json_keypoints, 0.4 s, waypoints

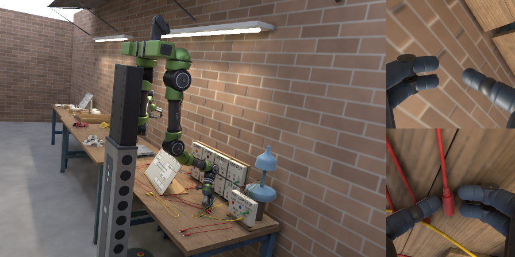R 374 -281 4, 10 -14 -99, 85 53 1, 19, tips 0 -20 131, 12 17 131, -12 16 131. L 361 504 419, 75 -1 -66, -48 69 -55, 24, tips 0 21 130, 12 -20 131, -12 -20 131. Base. Camera -684 -1606 808, 54 82 -19, 84 -52 13
{"right": {"points": [362.8, -264.3, 122.6, 357.7, -291.7, 4.3, 390.7, -270.9, 4.5], "thumb": [0.0, -19.5, 131.4], "index": [11.5, 16.6, 130.7], "middle": [-11.5, 16.5, 130.9]}, "left": {"points": [270.7, 505.2, 498.7, 350.4, 519.5, 407.4, 371.3, 489.4, 431.4], "thumb": [0.0, 20.9, 129.5], "index": [11.5, -20.4, 130.6], "middle": [-11.5, -19.7, 131.0]}, "base": [0.0, 0.0, 0.000]}

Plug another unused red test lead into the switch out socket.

{"right": {"points": [360.9, -264.6, 117.2, 356.8, -291.4, -1.1, 388.2, -271.8, -0.9], "thumb": [0.0, -17.7, 129.7], "index": [11.5, 16.9, 130.8], "middle": [-11.5, 16.7, 131.0]}, "left": {"points": [269.9, 505.3, 498.7, 349.5, 519.5, 407.4, 370.5, 489.3, 431.5], "thumb": [0.0, 20.8, 129.6], "index": [11.5, -20.9, 130.7], "middle": [-11.5, -19.5, 131.0]}, "base": [0.1, 0.1, 0.000]}
